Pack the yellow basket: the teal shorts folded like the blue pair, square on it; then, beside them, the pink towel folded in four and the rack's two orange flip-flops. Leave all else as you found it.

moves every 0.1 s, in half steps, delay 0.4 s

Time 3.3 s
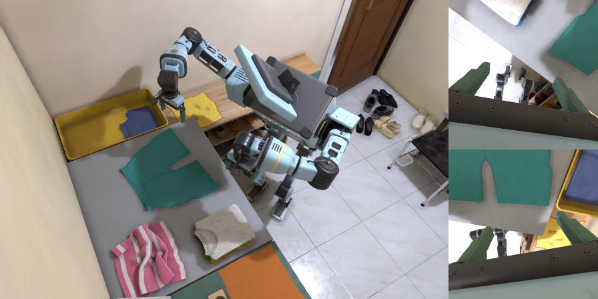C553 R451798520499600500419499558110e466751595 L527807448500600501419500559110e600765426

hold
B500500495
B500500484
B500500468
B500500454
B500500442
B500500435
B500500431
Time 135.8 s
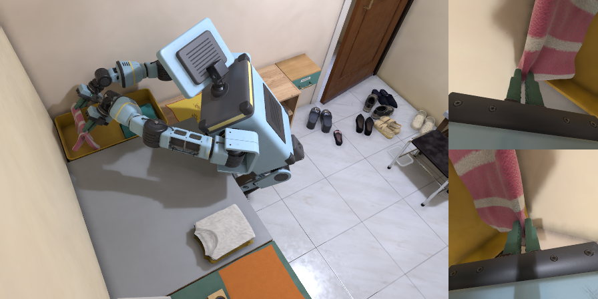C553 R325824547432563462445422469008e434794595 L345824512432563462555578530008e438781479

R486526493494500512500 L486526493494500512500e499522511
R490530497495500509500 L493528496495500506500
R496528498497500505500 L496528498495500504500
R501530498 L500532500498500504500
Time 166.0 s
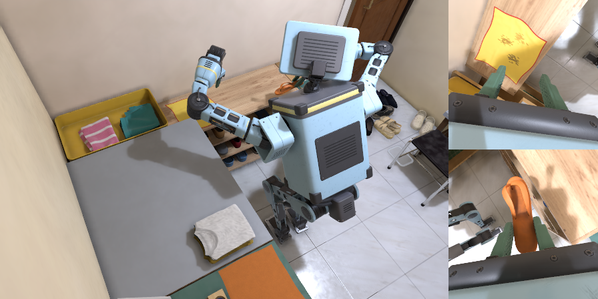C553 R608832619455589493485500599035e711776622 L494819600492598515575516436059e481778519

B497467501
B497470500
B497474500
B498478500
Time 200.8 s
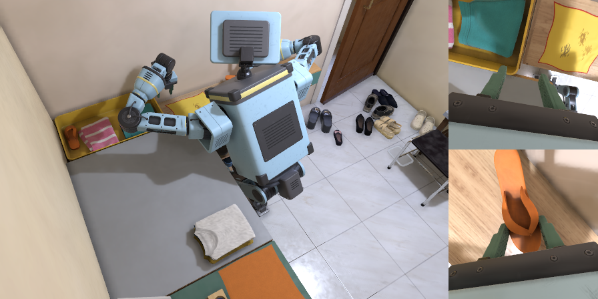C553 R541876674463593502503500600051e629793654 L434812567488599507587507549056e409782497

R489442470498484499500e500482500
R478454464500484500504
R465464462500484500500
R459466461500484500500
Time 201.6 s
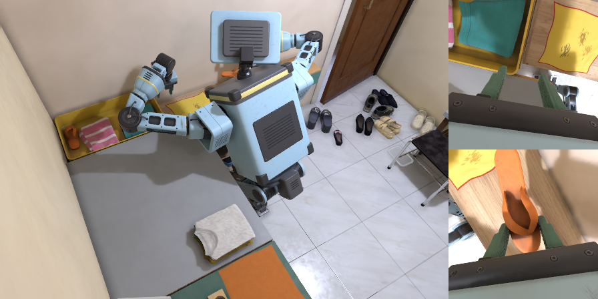C553 R533851659464593492478500597050e629787654 L434812567488599507587507549056e409782497

R461466462500484500500e456474511
R460466459498484499500e456478511
R460466459499484502500
R459468461499484502500
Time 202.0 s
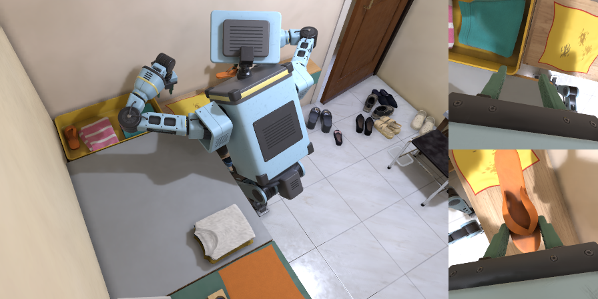C553 R525845651464593488468500595050e621783657 L434812567488599507587507549056e409782497

R461468462500484500500
R462466460500484500500
R463468463500486500500
R478482477500492500500
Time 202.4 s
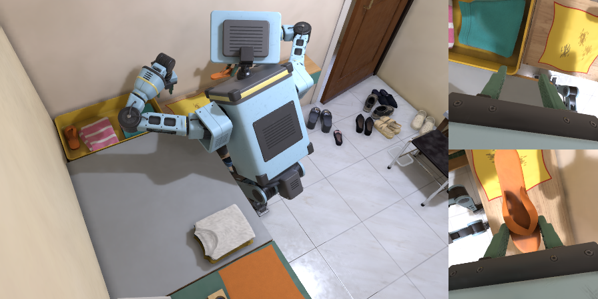C553 R516837642466593483455500589049e611778659 L434812567488599507587507549056e409782497

Re492488498
hold
R500500500
hold
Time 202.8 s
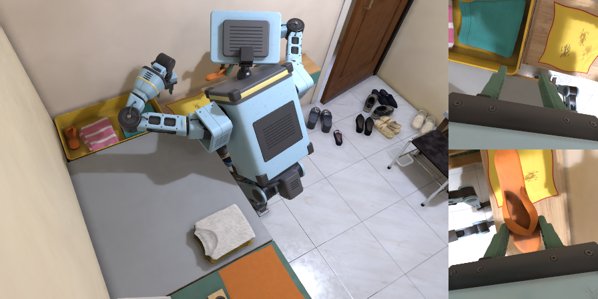C553 R508830634469593480445500584049e601774661 L434812567488599507587507549056e409782497

B500500506
B499502516
B498503527
B498505538
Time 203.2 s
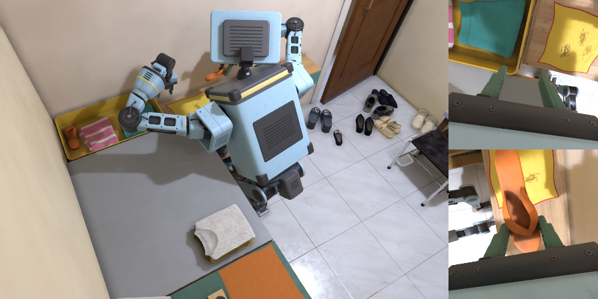C553 R508830634469593480445500584049e600773660 L434812567488599507587507549056e409782497

B498506548
B497507556
B496507563
B496508569
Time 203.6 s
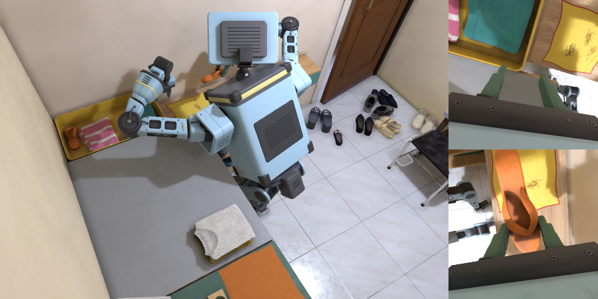C553 R501830630470593478440500580049e593773662 L432812559488599506584507554056e410782490

B496508574
B496509578
B496509579
B495509577
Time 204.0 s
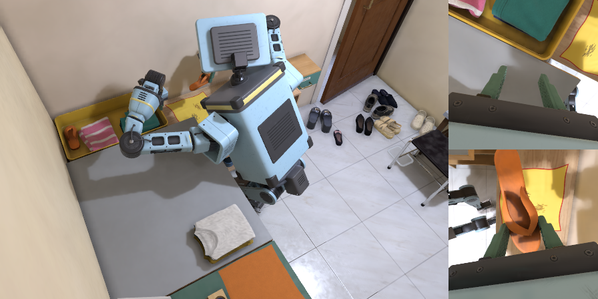C553 R481830616474593473427500568049e569773663 L426812533487599504573507568056e416782464

B495509576
B496508572
B497508566
B497507559
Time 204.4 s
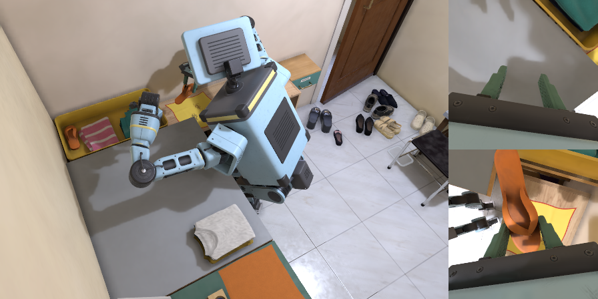C553 R460830592482593468413500549049e534773659 L425812499486599501555507583056e432782429

B497506551
B498505543
B498504533
B499502522
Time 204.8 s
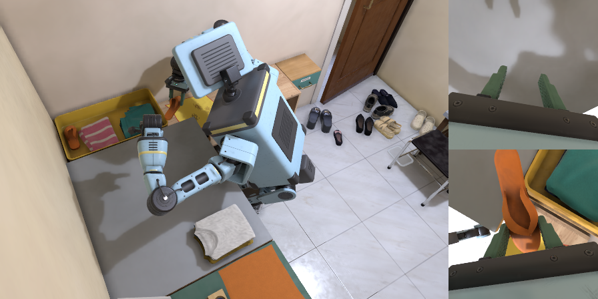C553 R446830567489593464405500530049e503773647 L432812469486599498536507593056e454782401

B500501510
B501500506
B502499513
B504497526
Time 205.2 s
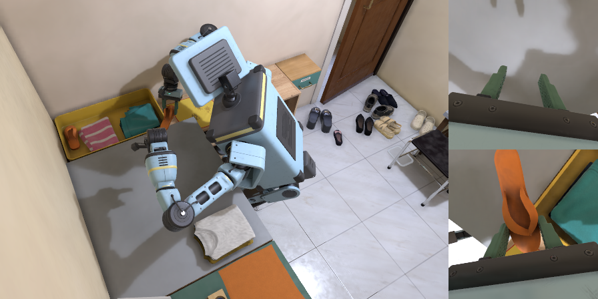C553 R441830551493593463402500518049e486773637 L439812452487599497524507597056e471782386

B506496539
B507495550
B509494559
B510494566
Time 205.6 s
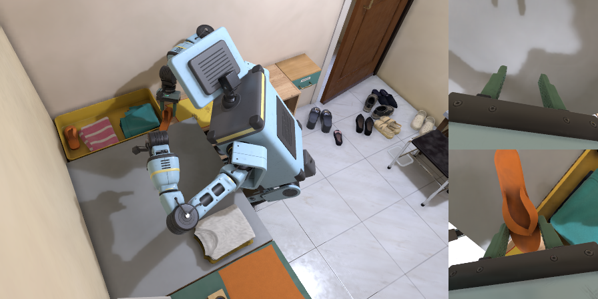C553 R439830548494593463401500515049e482773635 L440812449487599496521507598056e474782384

B511494571
B512493575
B512492576
B512493575
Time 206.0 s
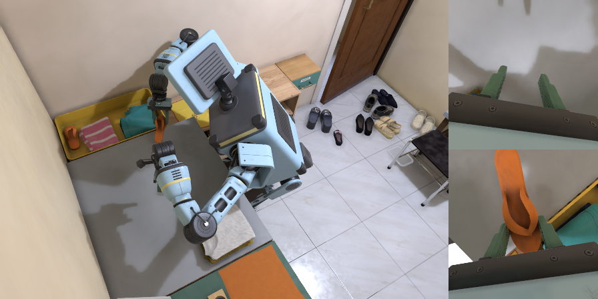C553 R431830531500593463400500498049e461773626 L448812434487599494505507600056e490782376

B512493572
B511494568
B509494561
B508495552
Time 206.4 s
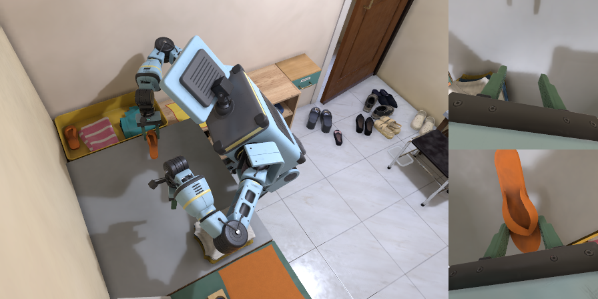C553 R424830507509593464403500476049e433773605 L463812416489599491482507598056e517782369

B506496541
B504497530
B503498518
hold
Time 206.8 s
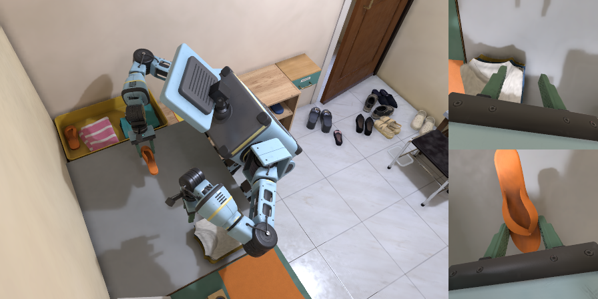C553 R423830484516593466410500457049e411773581 L479812402491599489463507593056e542782367

hold
hold
hold
hold
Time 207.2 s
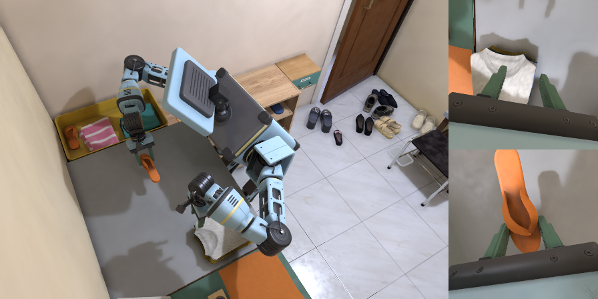C553 R424830475518593468413500450049e402773569 L486812398492599489456507589056e554782368

R470502514499500502500
R443502529499502506500
R431504534499502506500
R431504534499502506500
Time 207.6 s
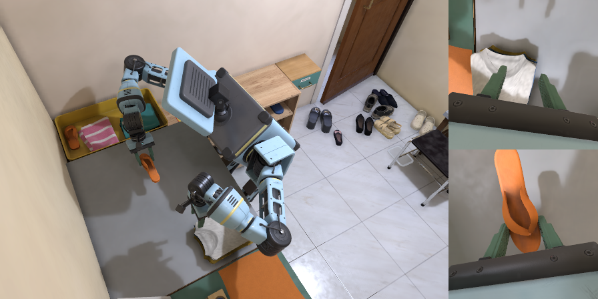C553 R424830475518593467413500450049e402773569 L486812398492599489456507590056e554782368

R432504533501502507500e508506533
R432502533501500507500e508502529
R431502534501500507500e507506526
R431504534498502508500e508506524
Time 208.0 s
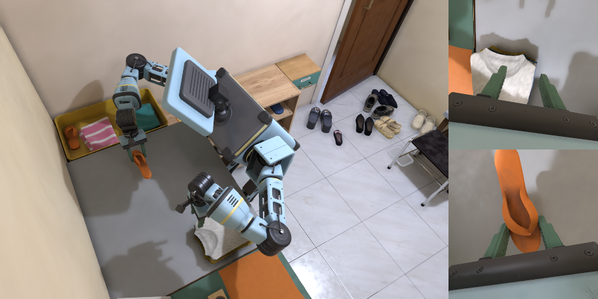C553 R412830481515593467413496451049e403775575 L486812398492599489456507590056e554782368

R432504533498502508500e506512523
R432502533499502506500e505512521
R432504533501502507500e505506516
R434506534501502507500e504508513
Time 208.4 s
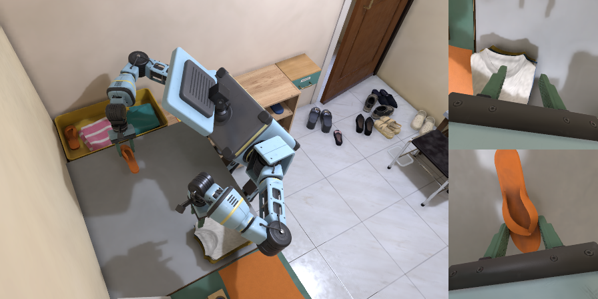C553 R397831488510594467413492452049e405777582 L486812398492599489456507590056e554782368

R432500533498502508500e504506511
R432500533498502508500e503504508
R431504534499502506500e502504505
R432504533501502507500
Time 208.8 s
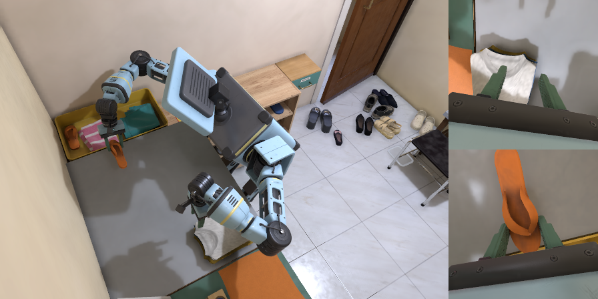C553 R382832496504594466413487453049e406779586 L486812398492599489456507590056e554782368

R432502533501502507500
R434502534498500508500
R434504534498502508500
R432504533499502506500
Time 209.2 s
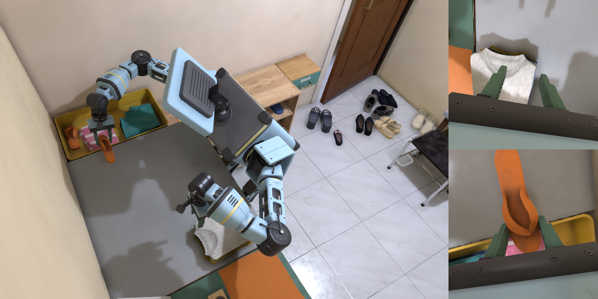C553 R366833503499594465413482454049e406780588 L486812398492599489456507590056e554782368

R432504533501502507500
R432502533500502509500e495498484
R432502533498502508500
R432502533498502508500
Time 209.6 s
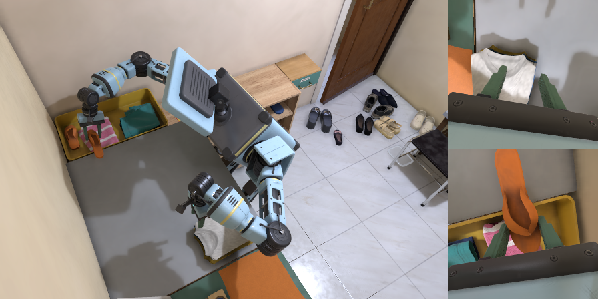C553 R352833510493593465414477455049e406782588 L486812398492599489456507590056e554782368

R432502533501502507500
R437502531501502507500
R461502519
hold
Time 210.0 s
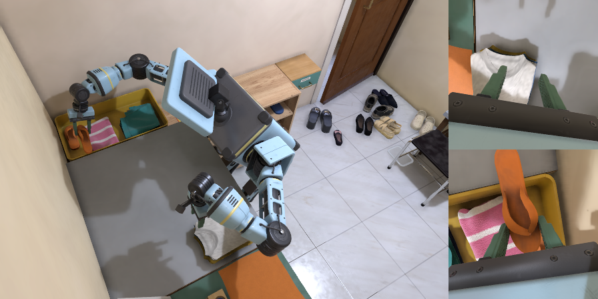C553 R336834518488593465414473456049e405782584 L486812398492599489456507590056e554782368

hold
hold
R496512500
R492526503
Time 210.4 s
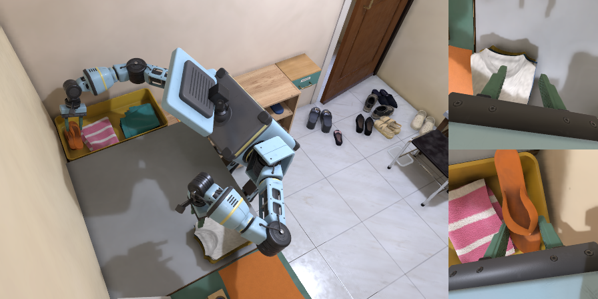C553 R326835523485592465415470457049e402784578 L486812398492599489456507590056e554782368

R490532502
R491530500500500500500
R491532500
R490530502501500498500e497510483
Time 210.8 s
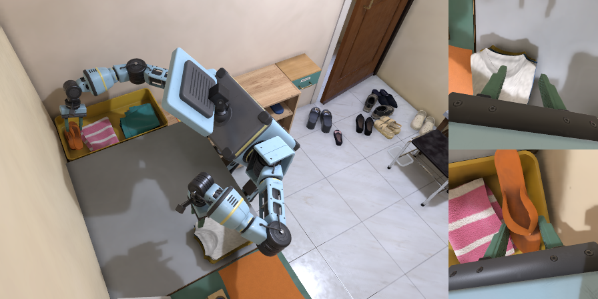C553 R325836523485592465415470457049e402785578 L486812398492599489456507590056e554782368

R490532502e495508479
R491530500
R494532499
R498534499
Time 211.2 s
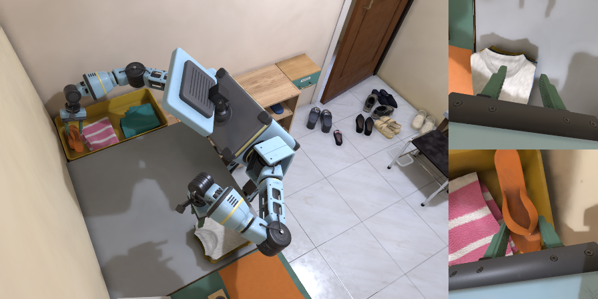C553 R323843523485593465415470457049e401788575 L486812398492599489456507590056e554782368

R499534497501500498500
R497534496
R497534496
R499534497
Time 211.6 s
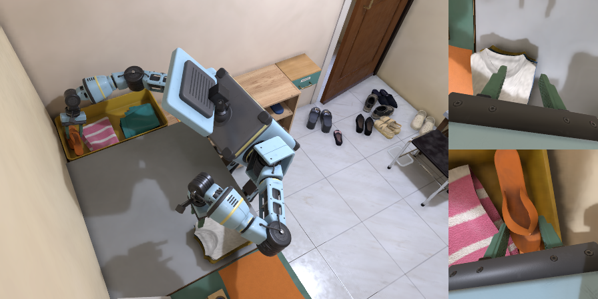C553 R322850523486593466415471456049e400791571 L486812398492599489456507590056e554782368

R499534497
R497530496
R499520497501500498500
hold
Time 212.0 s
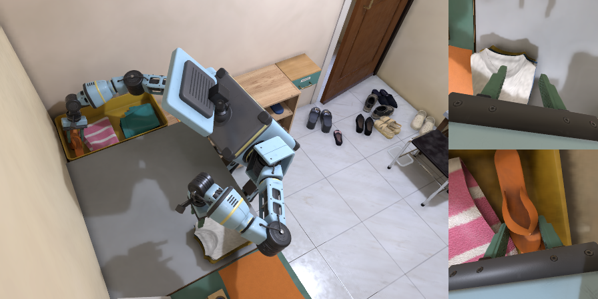C553 R321858523487593466415472456049e400795568 L486812398492599489456507590056e554782368

hold
R502502501500500500522
hold
hold
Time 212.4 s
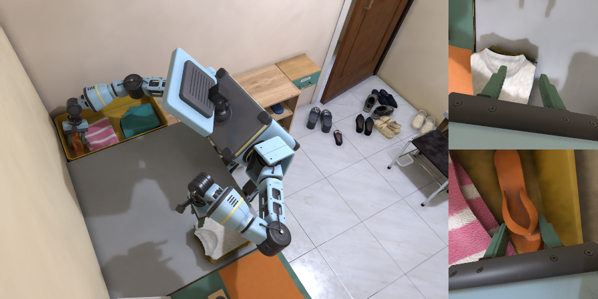C553 R321863522487593466414472456049e400798565 L486812398492599489456507590056e554782368

hold
hold
hold
R500486504
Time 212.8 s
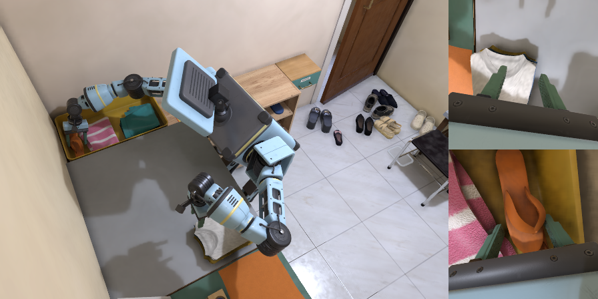C553 R321863522487593466414472456072e400798566 L486812398492599489456507590056e554782368

R503472508
R504464511
R505464512
R505468512e503476520
R504466509
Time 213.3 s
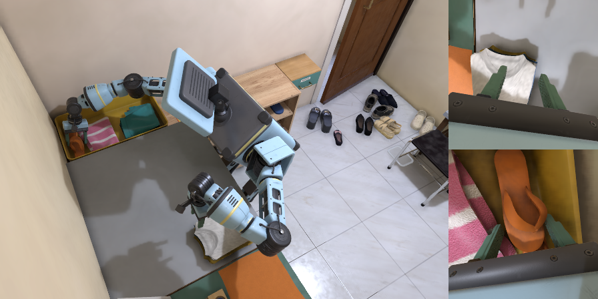C553 R321862523487593466414473456071e400798566 L486812398492599489456507590056e554782368

R507462508504500500500
R510458507509502500500
R512454504509502500500
R512456504509502500500
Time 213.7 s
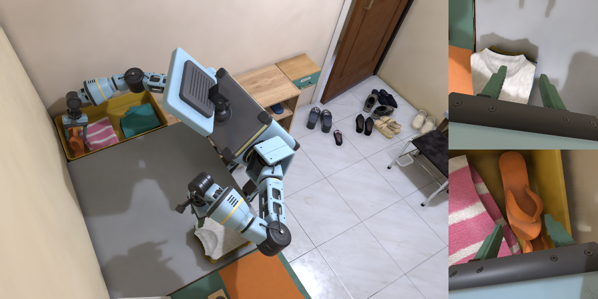C553 R322854525487593466414472456071e400793571 L486812398492599489456507590056e554782368

R512456504512502499500
R512456504512502499500
R512456504510502498500
R512456504509502500500e505472498
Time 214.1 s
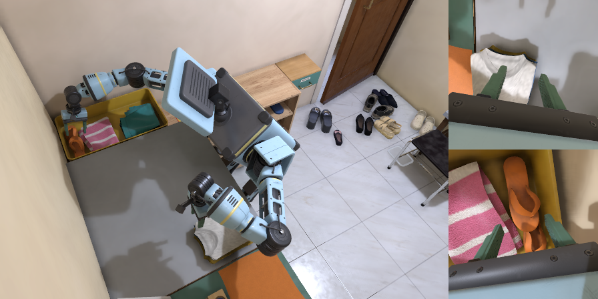C553 R325845526487595472414475456071e401788574 L486812398492599489456507590056e554782368

R510454503511502501500e505468498
R512456504512502499500
R512456504510502498500
R510456503509502500500
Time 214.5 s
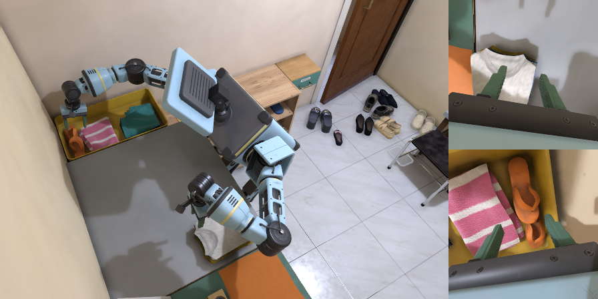C553 R327836527487597479413478455071e402783575 L486812398492599489456507590056e554782368

R507474504
hold
hold
hold
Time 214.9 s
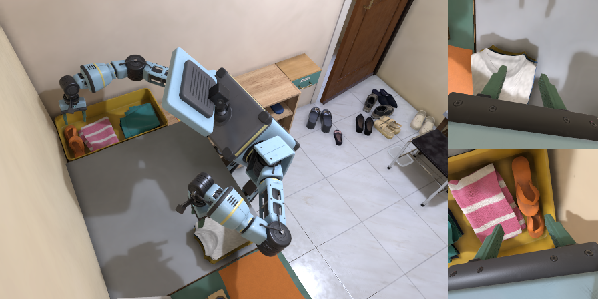C553 R329825528486598487412482455071e403777575 L486812398492599489456507590056e554782368

hold
R525488513504498500500
R552476526509496500500
R561468534512496499500
R561470534512496499500
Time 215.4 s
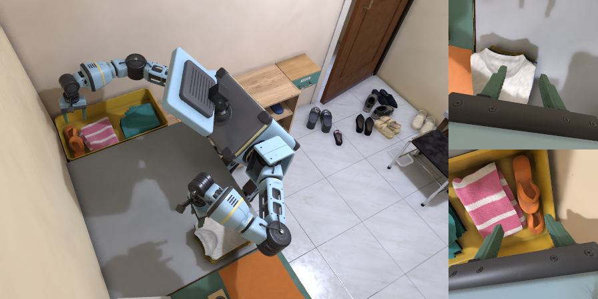C553 R330823528486598489412483455071e403775575 L486812398492599489456507590056e554782368

R560472533510496498500
R560472533510498498500
R561470534512498499500
R561470534512496499500
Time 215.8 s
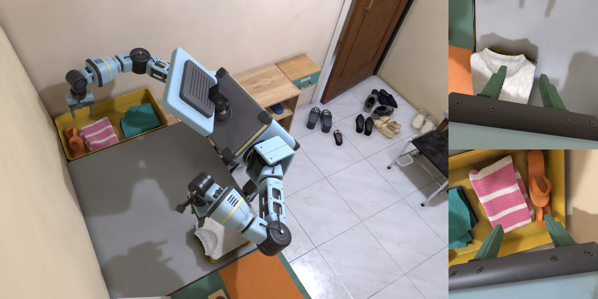C553 R341818534486599495414485452071e406774584 L486812398492599489456507590056e554782368

R561470534511496496500e515514532
R556472531511496496500
R533484519
R511494505
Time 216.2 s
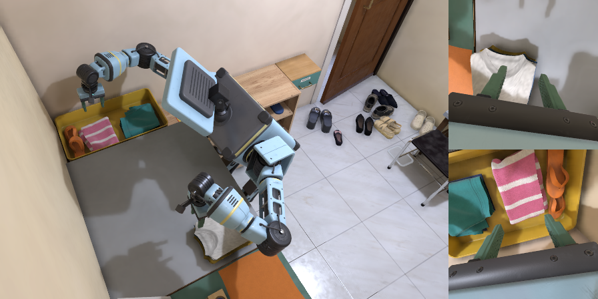C553 R354812541486599503415489449071e411773594 L486812398492599489456507590056e554782368

R502500501
hold
hold
hold
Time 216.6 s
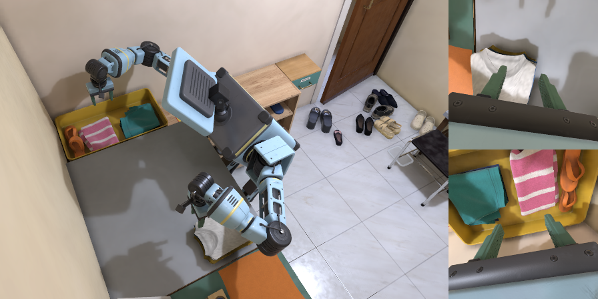C553 R363807546487599508416493447071e414776600 L486812398492599489456507590056e554782368

hold
hold
hold
hold
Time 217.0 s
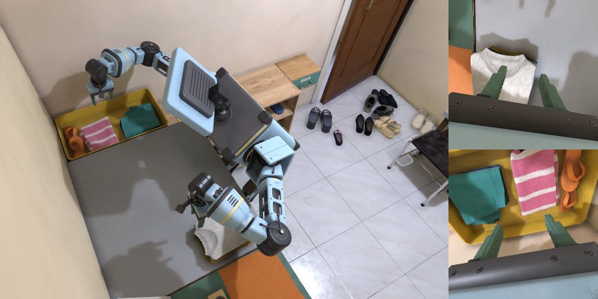C553 R363807546487599508416493447071e414776600 L486812398492599489456507590056e554782368

hold
hold
hold
hold
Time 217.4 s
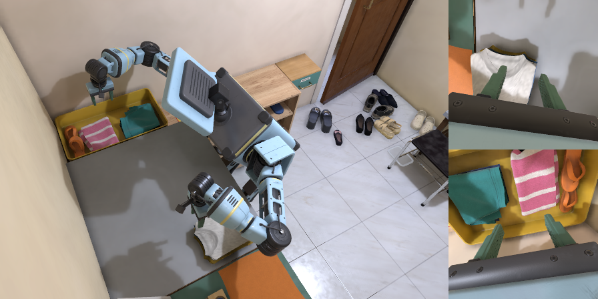C553 R363807546487599508416493447071e414776600 L486812398492599489456507590056e554782368

done
